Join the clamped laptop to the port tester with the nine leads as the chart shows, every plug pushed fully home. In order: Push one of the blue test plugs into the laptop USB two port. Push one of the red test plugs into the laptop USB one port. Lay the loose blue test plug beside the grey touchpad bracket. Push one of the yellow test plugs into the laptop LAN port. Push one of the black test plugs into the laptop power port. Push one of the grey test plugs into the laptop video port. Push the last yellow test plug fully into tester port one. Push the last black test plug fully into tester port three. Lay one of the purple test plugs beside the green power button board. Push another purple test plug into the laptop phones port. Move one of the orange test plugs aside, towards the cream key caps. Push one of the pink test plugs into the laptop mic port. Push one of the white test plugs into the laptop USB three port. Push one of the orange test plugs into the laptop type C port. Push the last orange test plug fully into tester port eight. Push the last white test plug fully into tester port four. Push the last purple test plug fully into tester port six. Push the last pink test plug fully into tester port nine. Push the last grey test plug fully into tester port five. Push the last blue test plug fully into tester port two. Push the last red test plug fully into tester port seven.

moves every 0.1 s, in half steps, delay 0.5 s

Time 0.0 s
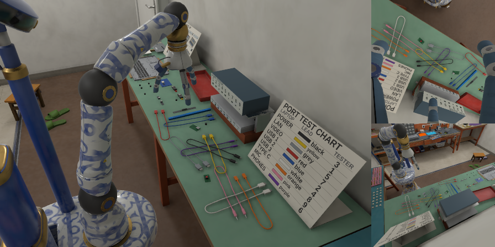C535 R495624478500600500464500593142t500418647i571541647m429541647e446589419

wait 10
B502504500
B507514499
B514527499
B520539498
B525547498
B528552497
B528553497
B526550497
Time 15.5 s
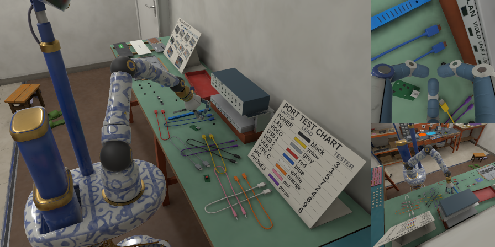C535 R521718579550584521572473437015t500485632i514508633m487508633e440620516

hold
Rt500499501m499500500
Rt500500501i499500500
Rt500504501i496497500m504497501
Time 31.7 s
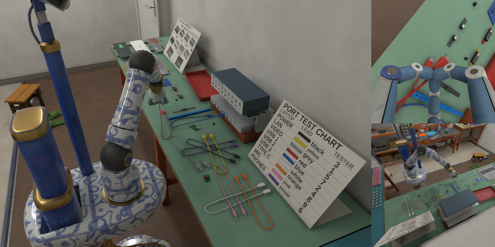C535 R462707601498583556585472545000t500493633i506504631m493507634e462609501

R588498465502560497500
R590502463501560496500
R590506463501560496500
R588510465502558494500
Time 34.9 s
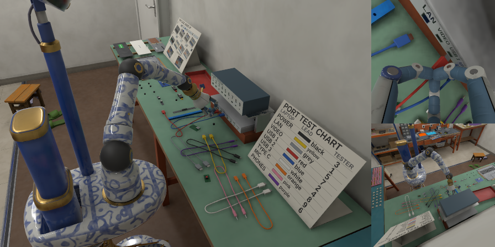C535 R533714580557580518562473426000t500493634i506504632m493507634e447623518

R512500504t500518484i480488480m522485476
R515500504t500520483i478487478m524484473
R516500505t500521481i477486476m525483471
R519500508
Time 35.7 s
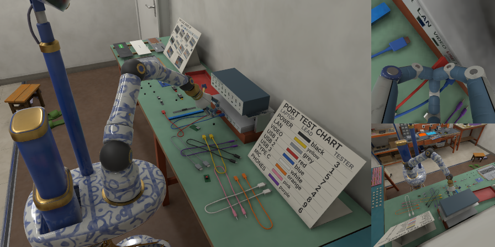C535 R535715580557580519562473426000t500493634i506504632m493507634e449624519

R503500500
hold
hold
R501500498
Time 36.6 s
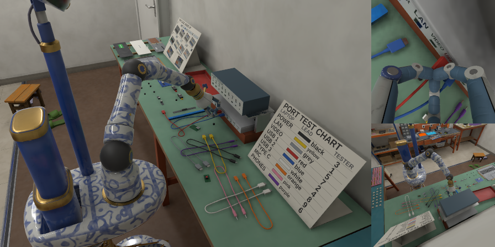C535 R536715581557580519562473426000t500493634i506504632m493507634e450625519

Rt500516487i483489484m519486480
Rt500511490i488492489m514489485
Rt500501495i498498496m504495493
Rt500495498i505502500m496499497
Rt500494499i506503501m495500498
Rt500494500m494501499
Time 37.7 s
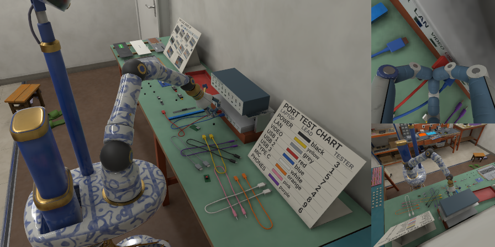C535 R536715580557580519562473426005t500489632i509505631m491506632e450624519

R490464497m498502501
R484454495i502501500m499501500
R482454494m501500500
R484462495
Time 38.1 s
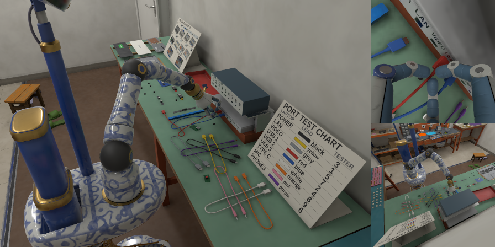C535 R536715580557580519562473426012t500486633i512506632m487507632e449624519

R492478497
hold
hold
hold
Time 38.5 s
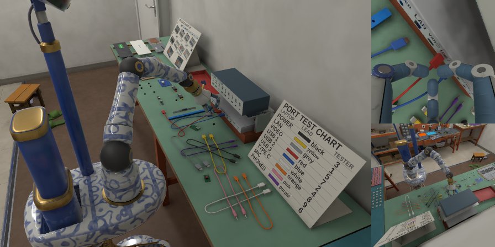C535 R534708580557580519562473426016t500484633i513508632m485508633e447620516

R484500495
R470500489
R465498486
R471500488
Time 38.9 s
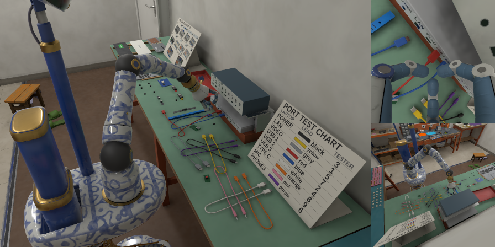C535 R532703579557580519562473426015t500484633i514508632m486508633e446617514

R482502494
R492500497
hold
hold
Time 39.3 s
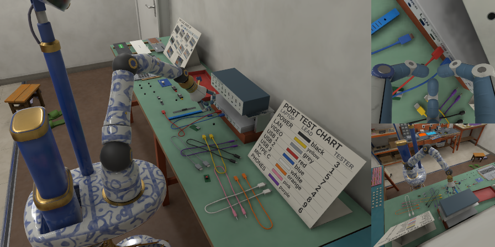C535 R528703578557580519562473426015t500484633i514508632m486508633e443616513

hold
B499506501
B499516501
B499527501
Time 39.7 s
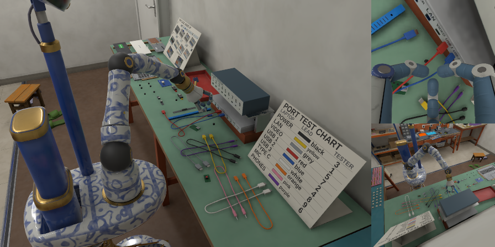C535 R524703577557580519562473426015t500484633i514508632m486508633e440615512

R500500503 B499533502
B498534502
B498531502
B499523501
B500512500
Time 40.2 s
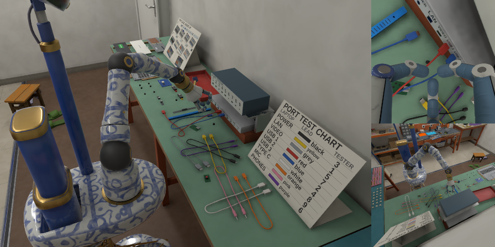C535 R523703579557580519562474426015t500484633i514508632m486508633e438614514

hold
hold
hold
hold
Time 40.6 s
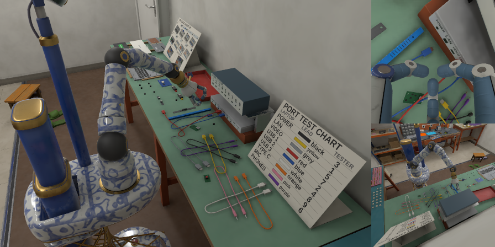C535 R518703591557580519562473426015t500484633i514508632m486508633e433615527

hold
R496522489498506503500
R490546480494514508500
R487556475491518508500
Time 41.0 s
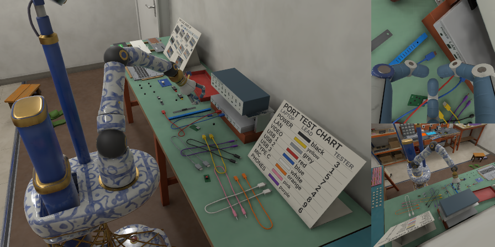C535 R516703595557580519562473426015t500484633i514508632m486508633e432615530

R488548476494516508500
R492530484
R498510493499504502500
hold
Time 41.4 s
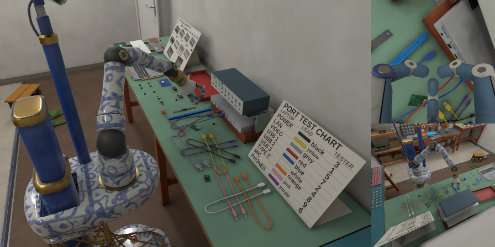C535 R516704594557580518561473426015t500484633i514508632m486508633e432615530

hold
R519514508500496500500
R539532518500490500500
R556550526500486500500
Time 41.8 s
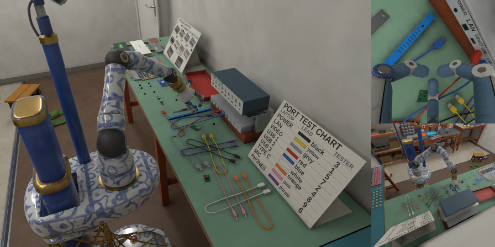C535 R513714589554584509555473421015t500484633i514508632m486508633e431619534

R560558527500486500500
R546554519500490500500
R525544510
R509524502
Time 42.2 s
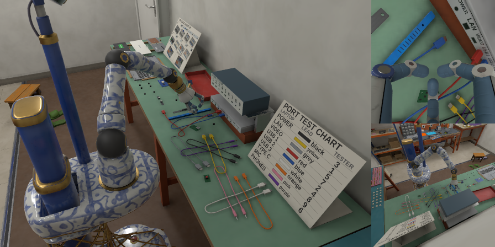C535 R514715590554584509555473421015t500484633i514508632m486508633e432620534

R502512501
hold
Rt500497502
Rt500496502
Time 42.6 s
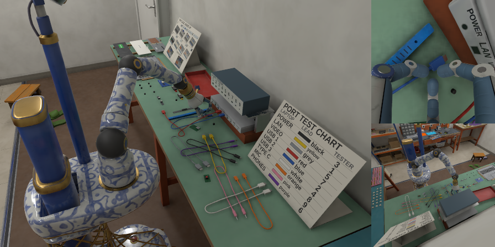C535 R525726595553584512561472426015t500484633i514508632m486508633e443629539

Rt500500502i498499500m502499500
Rt500503501i496498500m504498500
Rt500504501i496498500
Rt500504501i496498500m504497500
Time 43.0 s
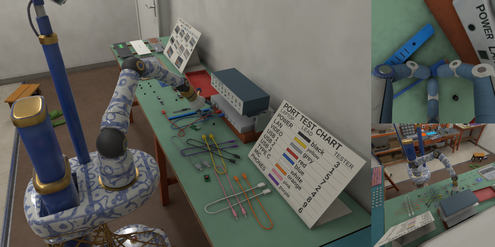C535 R527729595552584514562473426014t500486631i514508632m486508633e445630540

Rt500504500i496498500m504496500
R502504501t500499500i496498500m499498500
Rt500503497i495497497m504495496
Rt500505497m505495496
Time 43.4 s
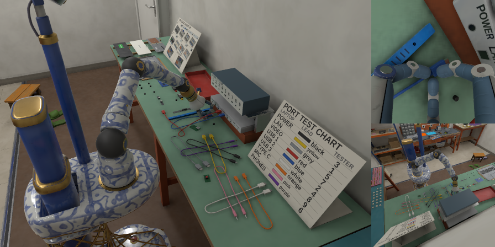C535 R526729595552584514562473426011t500488632i512507633m488508633e445630540

hold
Ri496498497m506495496
R500502500i497498498
R500496500t500504497i496498498m506495496
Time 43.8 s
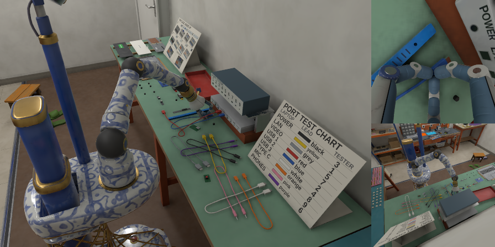C535 R526729595553584513562473427006t500491633i509505633m490508634e445631540

R500490500t500505496i495497497m506495495
R500482500m507494494
R500478500t500506496i494496496m508494494
R500476500t500507495m508494493
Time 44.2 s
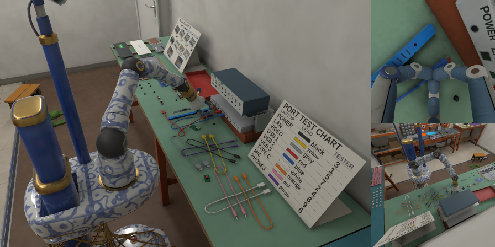C535 R526729595553584513562472427001t500492633i507504631m491507632e444631540

R500476500i493496495m509493493
R501484498t500508495i492495494m510493492
hold
Rt500509494i491494493m511492491
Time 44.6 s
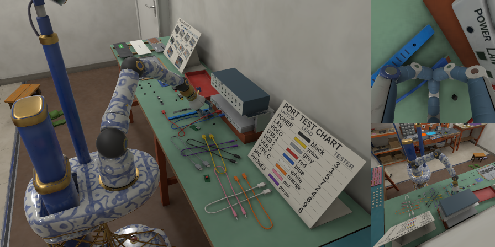C535 R526727595553584513562472427001t500492632i506504631m492506633e444630540

Rt500510493i490494492m512491490
R497496500m513491489
R488484499500496500500t500511492i489493491m514490488
R478468498500494500500i488492490m514490487
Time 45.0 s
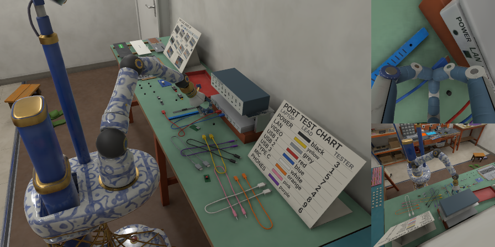C535 R527723595553584513562472427001t500492632i506504631m492506633e444628538

R467450497500490500500t500512491i488492489m515490486
R460438496500486500500
R450432502500484500500t500513490i486491488m516489485
R447436512500482500500i486491487m517488484
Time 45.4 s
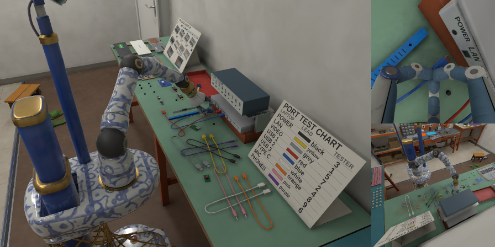C535 R527723595553584513562472427000t500492633i505504631m492506633e444627538

R446452534499482502500t500514489i485491486
R448470553499480502500i485490486m518488483
R454492568500480500500
R463508573500482500500
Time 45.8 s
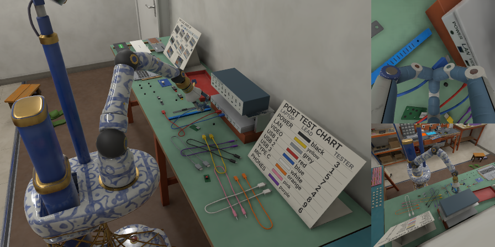C535 R520713595552584517567473431000t500492633i505504631m492507633e440619533

R476528573502482501500t500515488i483490484m519487481
R489542570502480501500t500516487i482489483m520486480
R500556561503478500500t500515488i483490484m519487481
R512566553503480500500t500517486i481488482m521486478
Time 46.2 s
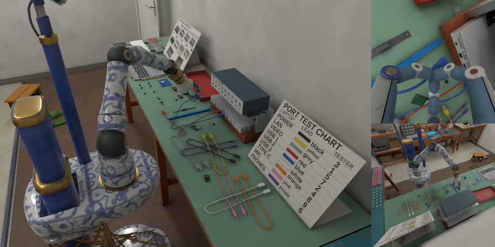C535 R509703601549584524576473441000t500492633i505504631m492507633e435613528

R516570541502484501500t500518485i481488480m522485477
R515568529502486501500i480488480m522485476
R508556516t500519484i480487479m523485475
R502542507i479487478m523484474
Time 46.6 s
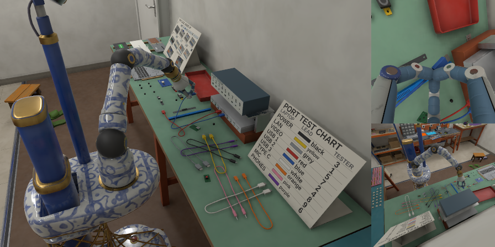C535 R504708617545584530583473452000t500492633i505504631m492507633e438621534

R502524501t500518485i480488480m522485476
Rt500515488i484490485m518487482
R501500498
hold
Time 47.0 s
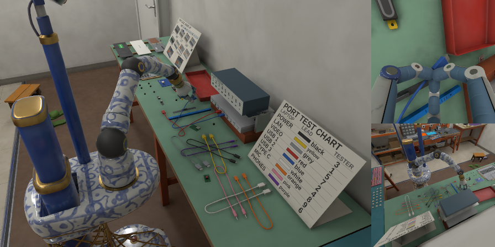C535 R506722626541584535588473462000t500493633i505504631m492507634e445632540

hold
Rt500510492i489493490m513490487
Rt500500496i500499497m502496494
Rt500492500i507503501m495501499
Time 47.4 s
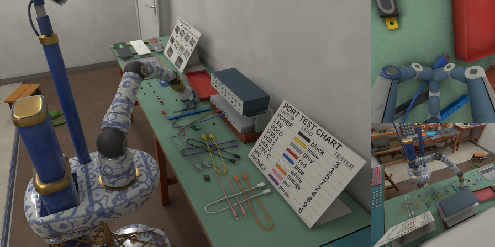C535 R506728627540584536589473463000t500493633i505504631m492507634e446636542

Rt500491500i508504502m493502499
Rt500492501m493502501
Rt500497500m496501501
Ri502501500m499500500
R498498499t500501500
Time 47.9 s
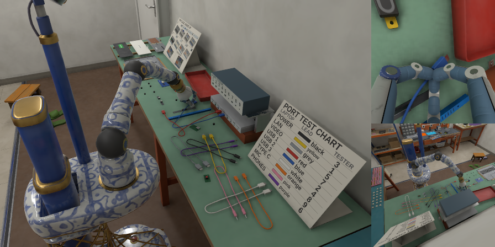C535 R506728627540584536589473463001t500492632i506504630m492506632e446635542

R497484498
R493466492
R487450487
R481442482
R481450482
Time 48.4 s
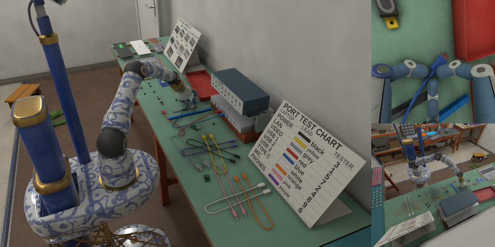C535 R506728627540584536589473463016t500483632i513508633m486508633e446635542

R485462486
R491480493
hold
R500498500
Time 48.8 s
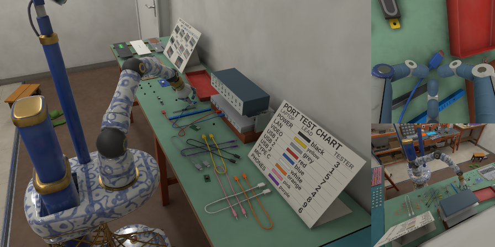C535 R505722625540584537589473463016t500484633i514508632m486508632e444631540

hold
hold
hold
R506498482500488500500
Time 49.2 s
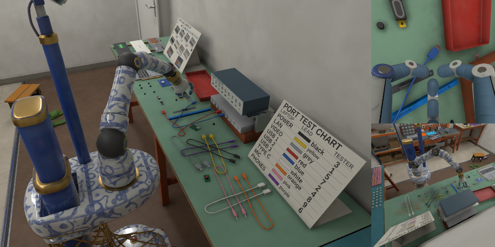C535 R502714623540584537589474463016t500484633i514508632m486508632e441624536

R513498464500474500500
R520494442500462500500
R525494426498452499500
R531494412500446500500
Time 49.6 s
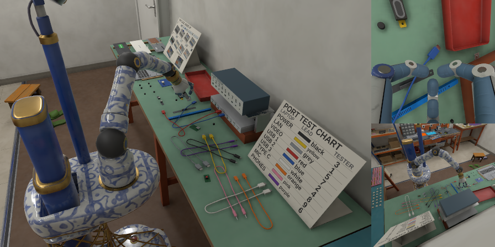C535 R502714623540584536589473463016t500484633i514508632m486508632e441624536

R534494402499444502500
R534492395499446502500
R535492390499450502500e622494360
R536494389500456503500
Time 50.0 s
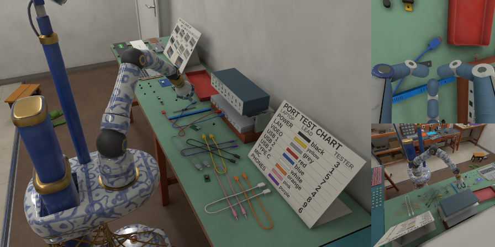C535 R504713614533584543594473481016t500484633i514508632m486508632e448617530

R538494390500460503500
R536496389500464503500
R536498389500468503500
R537498387500472503500
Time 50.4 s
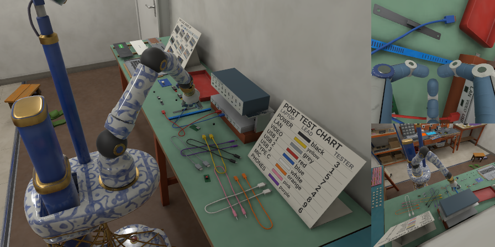C535 R509712594515584552594472518016t500484633i514508632m486508632e471609507

R535498390500474503500
R535498390499478502500
R535500387499482502500
R532502391499486502500
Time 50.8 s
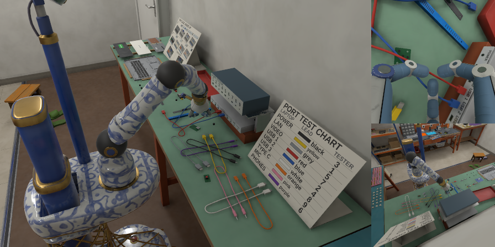C535 R516711571501584554586472542016t500484633i514508632m486508632e488610480

R530504399500490503500
R520514432499492502500
R512524461
R505520487
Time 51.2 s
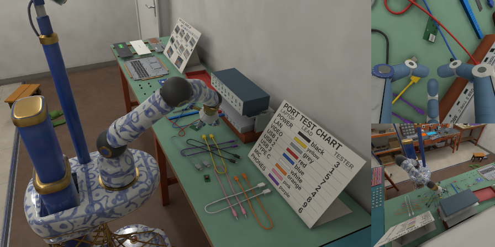C535 R523711549492584553578472556016t500484633i514508632m486508632e493614458

hold
R500500500500500500500
hold
R498502503500498503500
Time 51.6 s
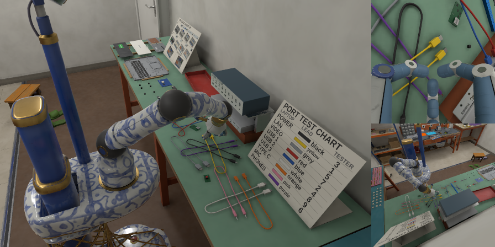C535 R527712531488584553574472562016t500484633i514508632m486508632e492618443

R487508513497494510500e517518508
R473516527494488521500
R460526542493482532500
R452534549492480537500
R464544536495486526500
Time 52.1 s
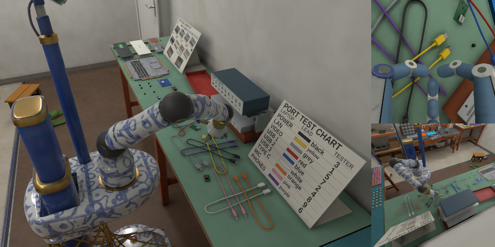C535 R528714530487584553574472562016t500484633i514508632m486508632e493619443

R483546522
R501534511502506491500
R513518510506516477500
R511508506507518472500
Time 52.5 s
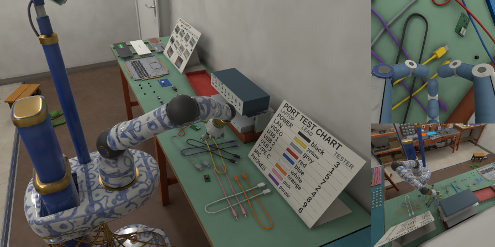C535 R522717536471583548571485568016t500484633i514508632m486508632e499625447

R505504504505518474500
R500504503504514478500
R496504502504512482500
R497502500503508490500
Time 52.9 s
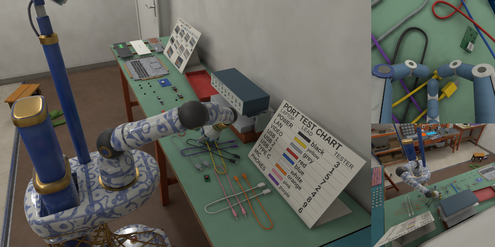C535 R518726541461580545569493572015t500484633i514508632m486508632e505633454

hold
hold
hold
Rt500505500i496498500m504498500
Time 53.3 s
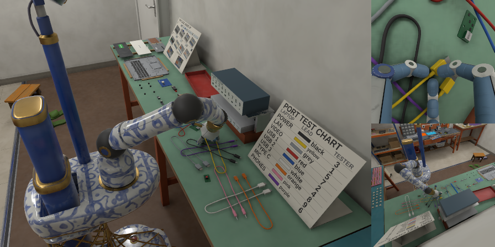C535 R520727543482584552574477563015t500484633i514508632m486507632e501626452

hold
Ri496498500
Rt500505500i496498500m504498500
Rt500504500i501500500m500501500
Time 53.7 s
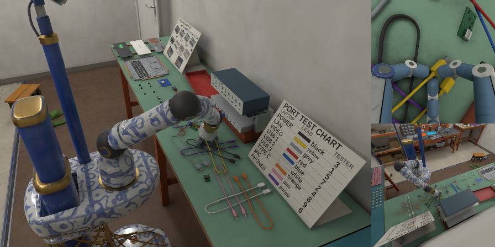C535 R519728543488584553575473560015t500484632i514508632m486507632e499624452

Rt500500499i499499499m501500499
Rt500503497i495497496m505497496
Rt500504497i493496496m507495496
Rt500503498i495497498m506496497
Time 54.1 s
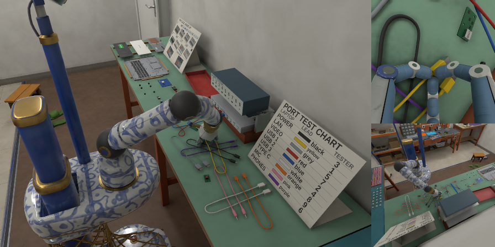C535 R519728543488584553575473560007t500489632i511506633m489506632e499624453

Rt500504498m507496496
R499496502i497498499m506496496
R499492502t500505497i496498498m506496495
R500486500i495497497m507495495
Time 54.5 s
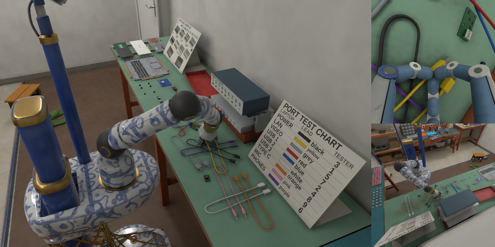C535 R519728543488584553575473560006t500490632i510505632m489506633e499624452

R500480500t500506496i495497496m508495494
R500476500t500507496i494496496m509494494
R500474500t500507495i493496495m509494493
R500480500t500508495m510493492
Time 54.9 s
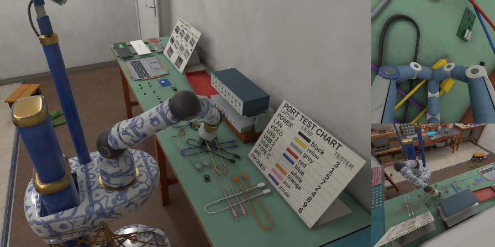C535 R519727543488584553575473560001t500491632i506503630m492506632e499624452

Rt500509494i492495494m511492491
Ri491495493m511492490
Rt500510493i490494492m512492489
hold
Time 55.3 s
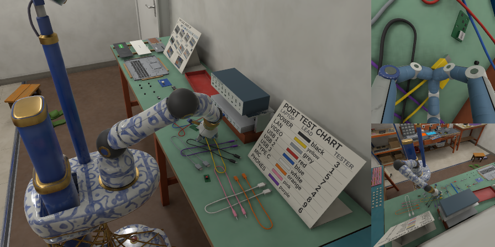C535 R519723543488584553576473560001t500491632i506503630m492506633e498622452

Rt500511492i489493491m514491488
R500486500
R499464502i488492490m515490487
R497440513500502500500t500512491i487492489m515489486
